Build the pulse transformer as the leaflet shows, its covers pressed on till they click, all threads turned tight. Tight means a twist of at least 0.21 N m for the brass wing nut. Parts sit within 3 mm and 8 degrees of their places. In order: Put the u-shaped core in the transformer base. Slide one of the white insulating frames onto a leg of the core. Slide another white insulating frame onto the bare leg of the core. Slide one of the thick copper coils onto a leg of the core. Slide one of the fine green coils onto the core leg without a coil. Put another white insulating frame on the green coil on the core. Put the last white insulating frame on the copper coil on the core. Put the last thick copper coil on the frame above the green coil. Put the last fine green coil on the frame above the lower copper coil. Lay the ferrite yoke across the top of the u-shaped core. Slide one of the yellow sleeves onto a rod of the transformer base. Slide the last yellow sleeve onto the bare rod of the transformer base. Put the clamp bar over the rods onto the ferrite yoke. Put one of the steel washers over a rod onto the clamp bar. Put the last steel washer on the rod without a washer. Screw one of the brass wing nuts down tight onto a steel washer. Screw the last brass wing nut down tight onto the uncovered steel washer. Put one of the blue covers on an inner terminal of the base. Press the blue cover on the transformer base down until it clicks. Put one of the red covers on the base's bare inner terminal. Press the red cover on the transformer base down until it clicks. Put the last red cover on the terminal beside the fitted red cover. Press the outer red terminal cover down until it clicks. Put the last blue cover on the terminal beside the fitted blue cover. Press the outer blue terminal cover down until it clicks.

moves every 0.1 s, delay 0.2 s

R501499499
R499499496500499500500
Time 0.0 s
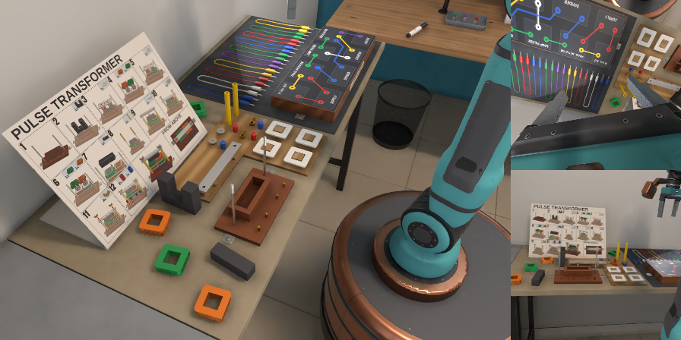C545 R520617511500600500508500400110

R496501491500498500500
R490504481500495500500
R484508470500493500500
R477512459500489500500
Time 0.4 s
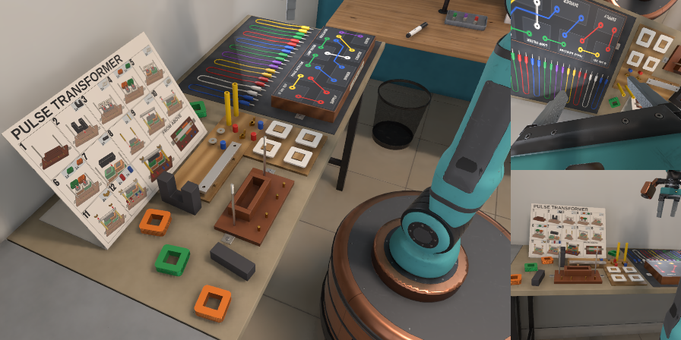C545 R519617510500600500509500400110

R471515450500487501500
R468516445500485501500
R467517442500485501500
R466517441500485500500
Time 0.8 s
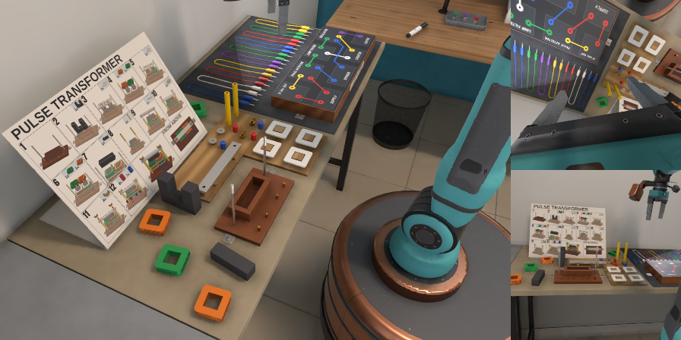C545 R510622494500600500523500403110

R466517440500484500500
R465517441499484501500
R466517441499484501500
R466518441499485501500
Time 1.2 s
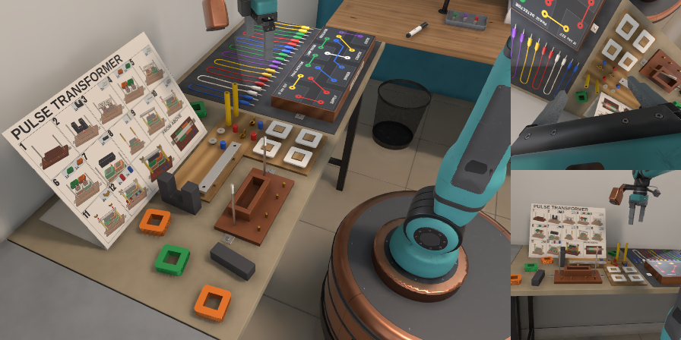C545 R500628478501600501538501408110

R465518441499484500500
R465518441499484500500
R465517441499484500500
R465517441499485501500
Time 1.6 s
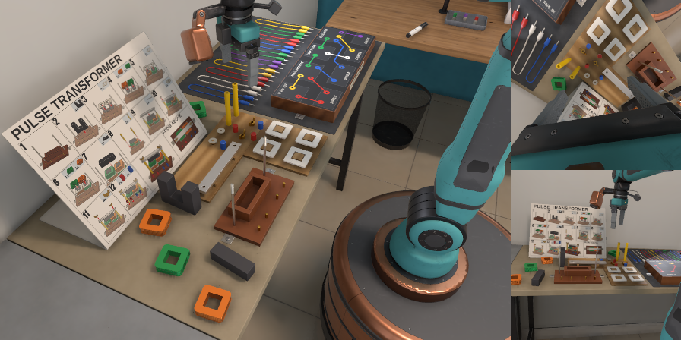C545 R489634458500600501554500416110

R466517441500485501500
R465518441500484501500
R465517440499484501500
R465518441499484500500
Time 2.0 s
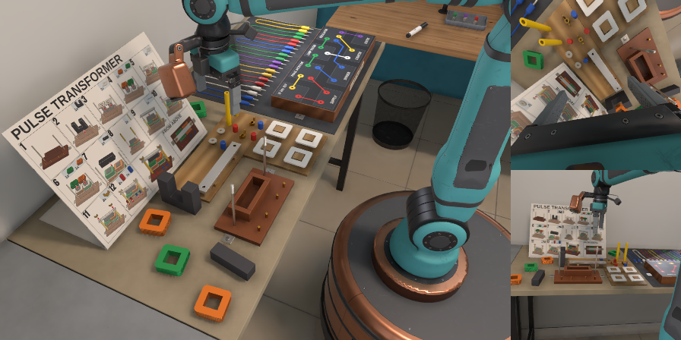C545 R477640439500600501568500427110

R465518441499485500500
R467520444499485500500
R469523448499486500500
R475528458499488501500
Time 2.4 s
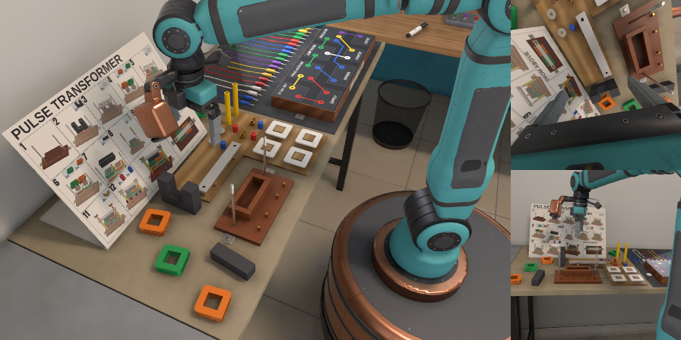C545 R466646420500600501580500440110

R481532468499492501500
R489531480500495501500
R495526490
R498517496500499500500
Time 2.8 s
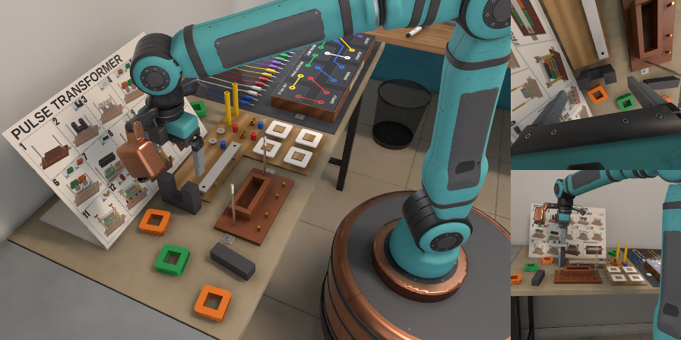C545 R458656406500600500587500451110

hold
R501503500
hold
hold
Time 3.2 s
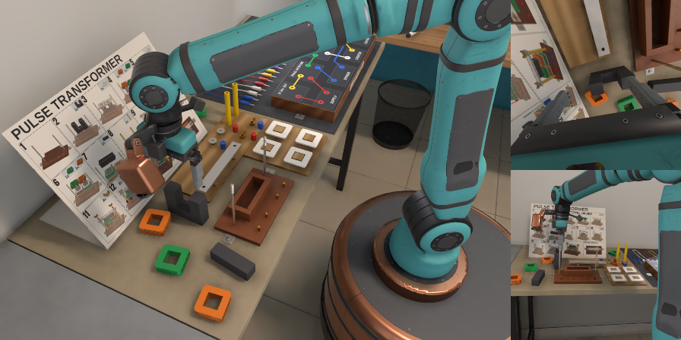C545 R457662404500600500588500452110

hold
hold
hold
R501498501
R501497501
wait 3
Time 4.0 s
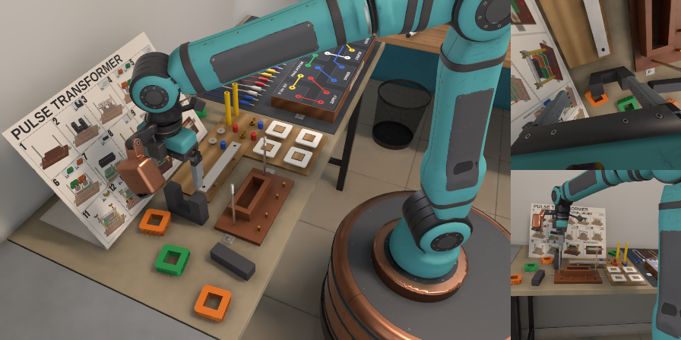C545 R457662404500600500588500452110

hold
R503497498
R505493495
R509488490
R511486486
R512490484
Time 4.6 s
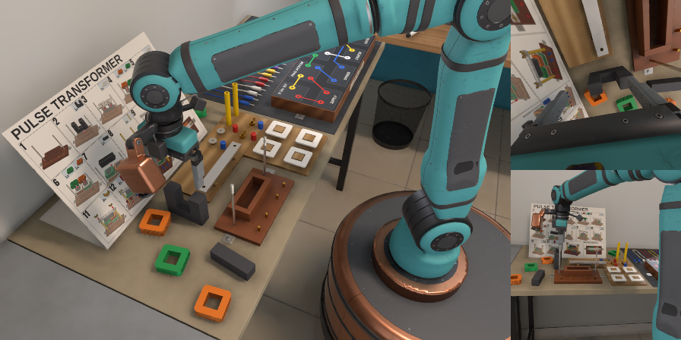C545 R458660403500600500588500452110

R511498485
R509512488
R506524493
R503531497
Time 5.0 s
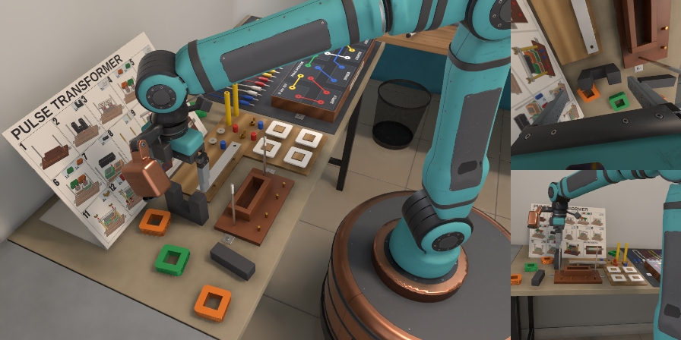C545 R461659398500600500588500452110

R502532499
R501525500
R501518500
R501509500
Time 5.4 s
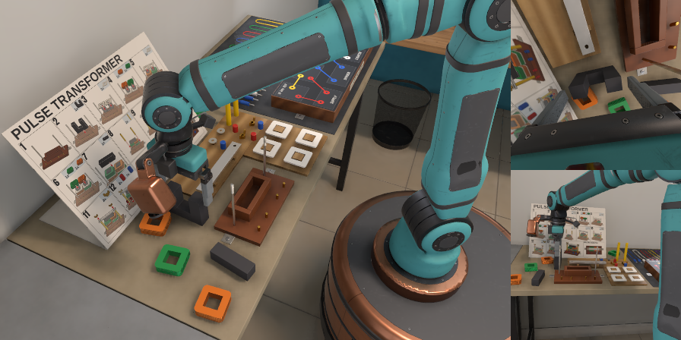C545 R462668397500600500588500452110

hold
hold
hold
R501499500500500500460
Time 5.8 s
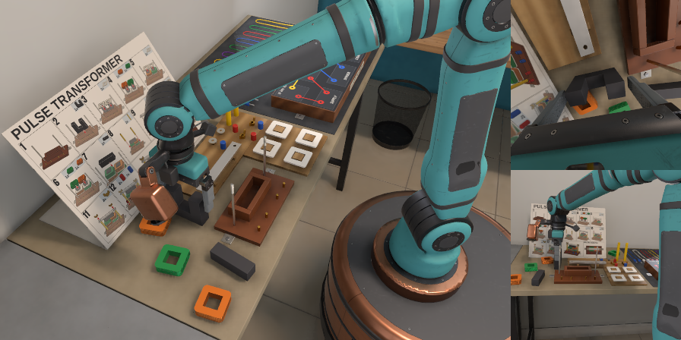C545 R462672397500600500588500452110

R501499500500500500460
R501499500500500500460
R501499500500500500490
R501498500500500500490
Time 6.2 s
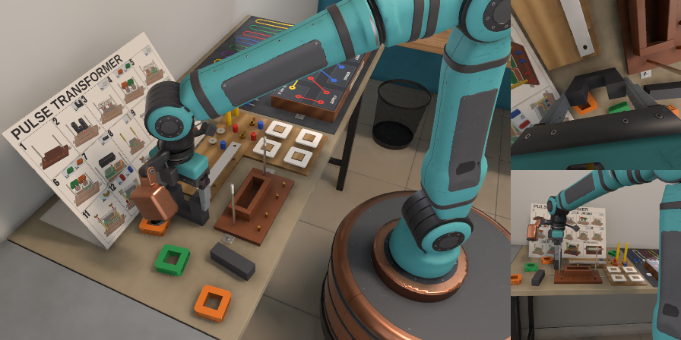C545 R462672397500600500588500452093

R501494501500500500490
R502489501500502500500
R504481503500507500500
R507475506500513500500
R511471510500522501500
R515472513500529501500
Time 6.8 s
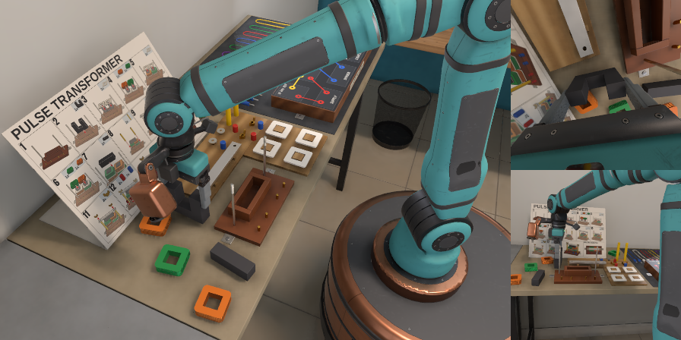C545 R463669398500600500586500448093

R517474515500535501500
R519477517500538500500
R520479517500539500500
R521480517500539500500
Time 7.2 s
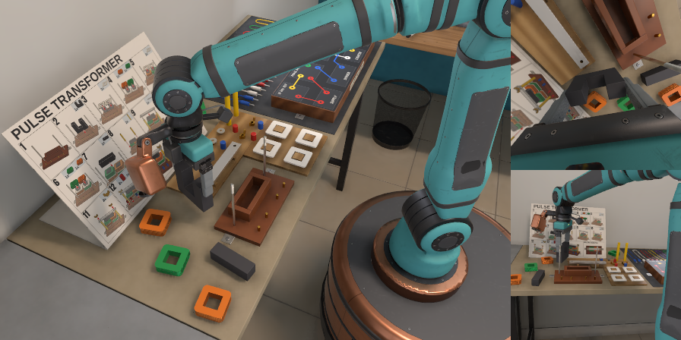C545 R467661402500600500564500423093

R523481516500539501500
R526482513500540500500
R533484507500540500500
R540487501500539500500
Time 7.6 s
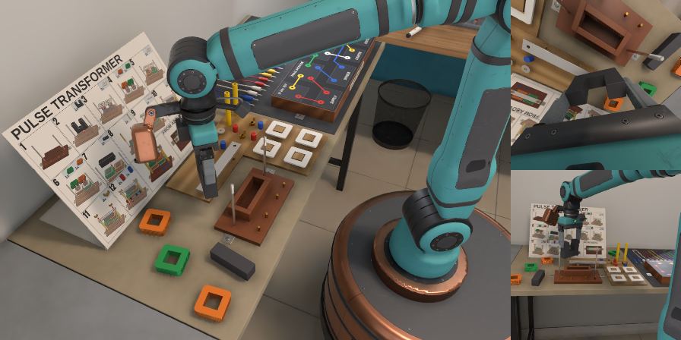C545 R474655408500600500524500403093

R546493494500537500500
R547500490500533500500
R540509490500526500500
R531515492501519500500
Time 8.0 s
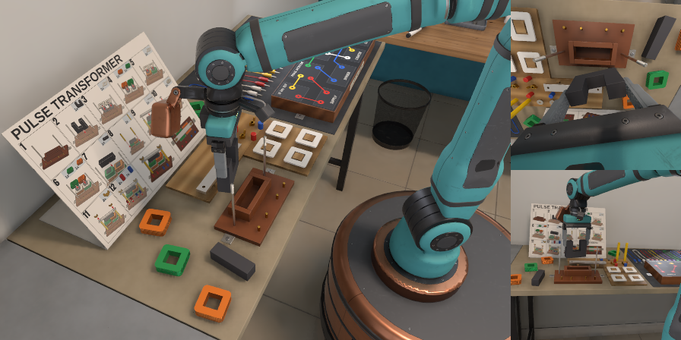C545 R487653408500600500479500402093

R518517495501511500500
R509515497
R504509499
hold
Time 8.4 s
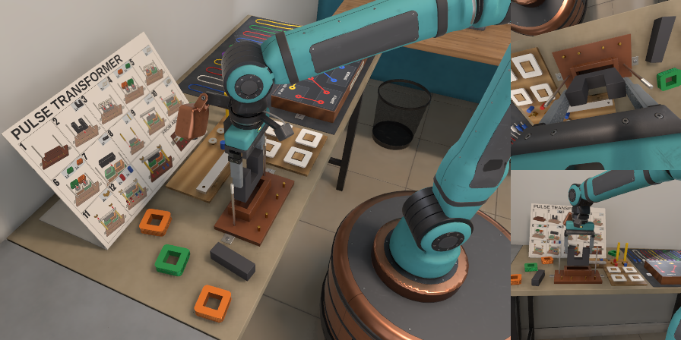C545 R497659405500600500459500409093

hold
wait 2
R501498500
R501499500
R501501500
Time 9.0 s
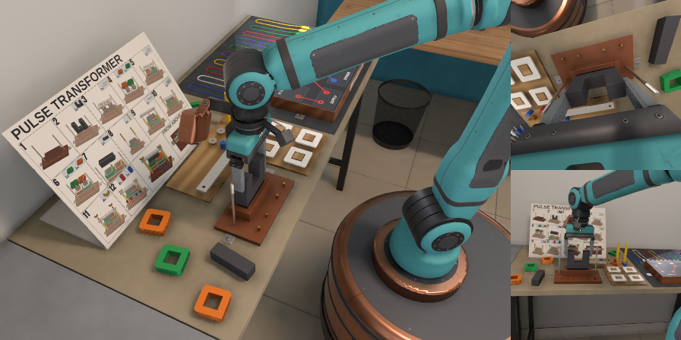C545 R497660405500600500459500409093

R501502500499501500500
R501503500
R501504501
R501504500500500500500
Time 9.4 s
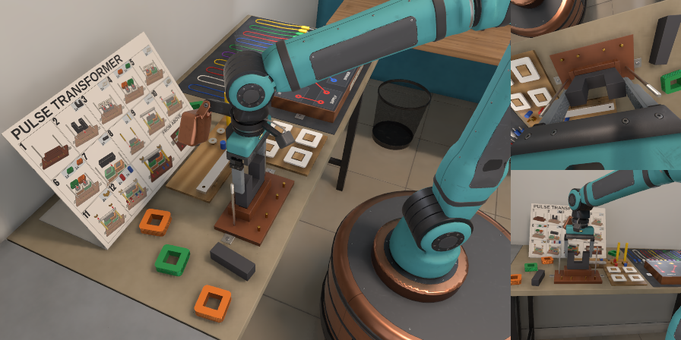C545 R497662405500600500458500409093

R501505500
R501504500
R501503500
R501503500
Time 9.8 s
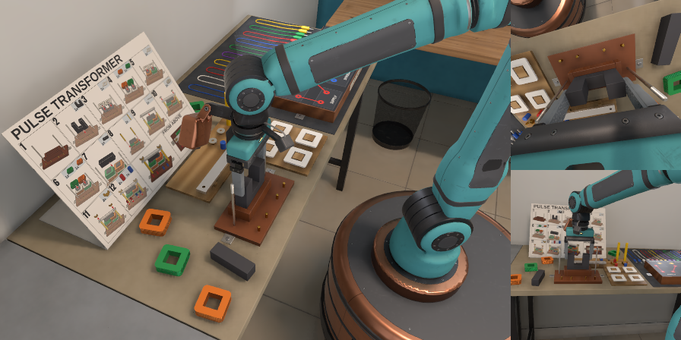C545 R497664405500600500458500409093

R501503500
R501504500
R501504500
R501504500
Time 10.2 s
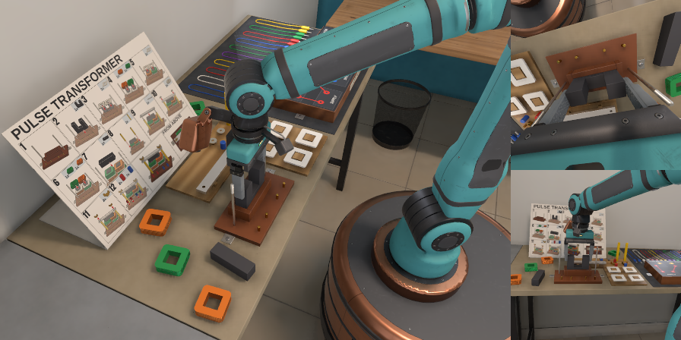C545 R497666405500600500458500409093

R501503500
R501502500
hold
R501498500
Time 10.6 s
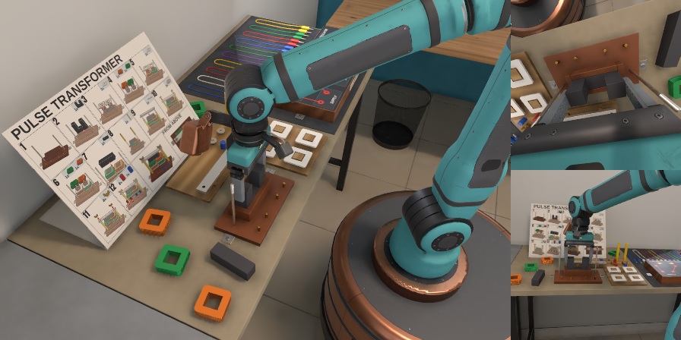C545 R497669405500600500458500409093

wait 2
R501500500500500500510
R501498500500500500508
R501493500
R501486500
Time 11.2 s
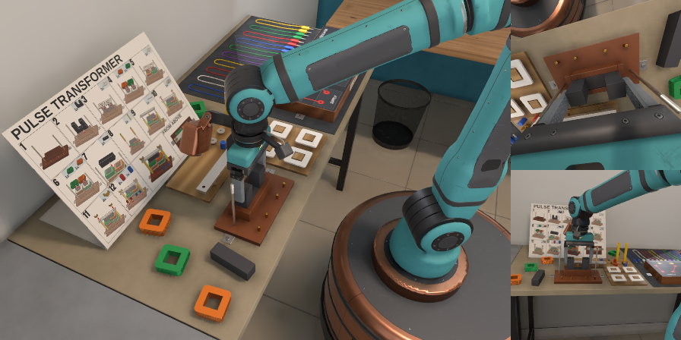C545 R497669405500600500458500409103

R501473500
R501461500
R501449502500501500500
R502446504500505500500
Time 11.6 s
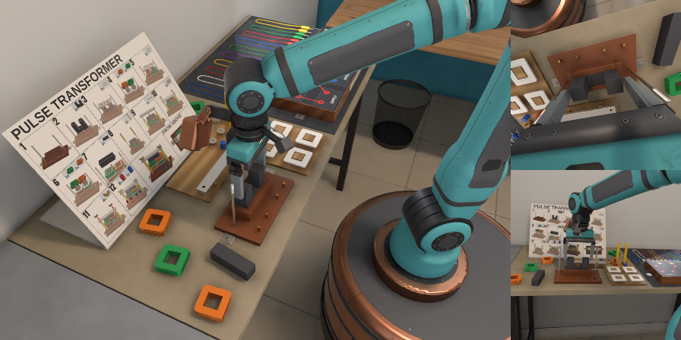C545 R497664405500600500458500409101

R503455512500513501500
R505470521500523501500
R508491533501536501500
R510509542502546501500
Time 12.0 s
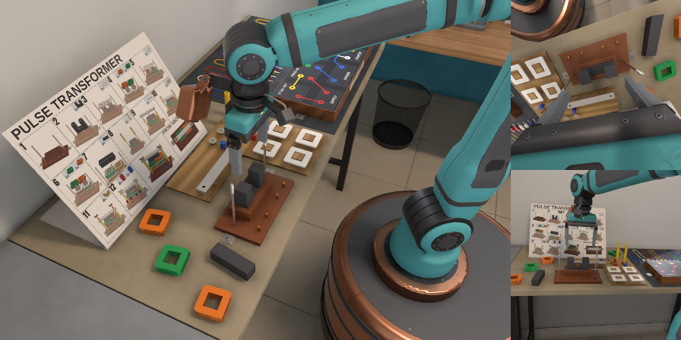C545 R497648408499600500451500413101

R512522549502553501500
R513528552503557501500
R514531554503559501500
R514532553504558501500
